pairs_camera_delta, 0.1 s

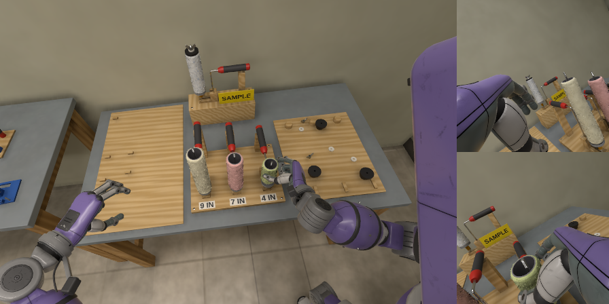R 140 54 772, -65 -8 75, 56 -72 41, 32, tips 15 15 124, 15 81 125, 6 44 63, -10 42 56. L -266 129 591, 36 1 93, -17 98 6, 51, tips 15 -14 124, 24 -80 125, 6 -79 125, -10 -40 66. Base. Camera 861, -6 -54 -84

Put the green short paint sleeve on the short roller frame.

R: position x=+0 y=+3 z=+5 grip=-16 thumb thumb_x=+1 thumb_y=+15 thumb_z=-2 index index_x=+1 index_y=-15 index_z=-2 middle middle_x=+0 middle_y=+0 middle_z=+0 ring ring_x=+0 ring_y=+0 ring_z=+0 | L: position x=+0 y=+0 z=+0 thumb thumb_x=+0 thumb_y=+0 thumb_z=+0 ring ring_x=+0 ring_y=+0 ring_z=+0 | base forward=+0 left=+0 turn_left=+0.0
